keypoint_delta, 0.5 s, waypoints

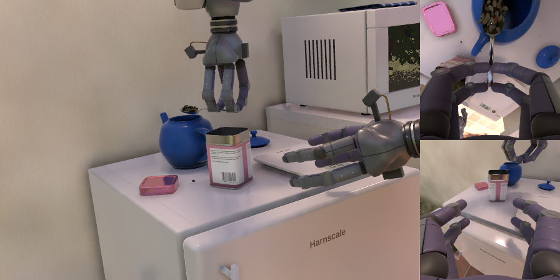R 156 252 830, -81 26 53, 55 0 83, 92, tips 22 -56 176, 22 56 176, -22 56 176, -22 -56 176. L 23 196 1063, -4 100 1, 37 0 93, 0, tips 22 10 155, 22 -9 155, -22 -12 156, -22 12 156. Camera 1178, -2 23 97, 100 9 0

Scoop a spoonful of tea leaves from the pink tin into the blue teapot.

R500500500503500503498500496t500500500i500499500m500500500r500500500 L441503495576478546577488558t500499500i500502499m500510493r500489492
